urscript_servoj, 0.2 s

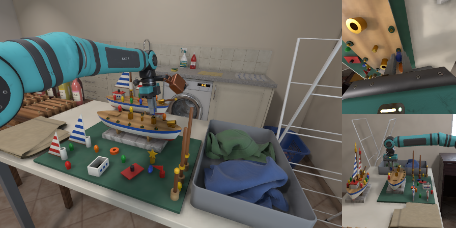R joints -2 25 70 -10 85 94, 910 -2 149, 0 -17 -98, 100 0 0, 16. Base. Camera 276 -338 443, 86 33 -40, 38 -92 5
servoj([-0.0431, 0.4428, 1.2169, -0.1760, 1.4856, 1.6319])
rq_move(218)
set_base([0.000, 0.000, 0.0000])

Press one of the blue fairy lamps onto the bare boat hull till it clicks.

servoj([-0.0436, 0.4429, 1.2231, -0.1761, 1.4794, 1.6335])
rq_move(255)
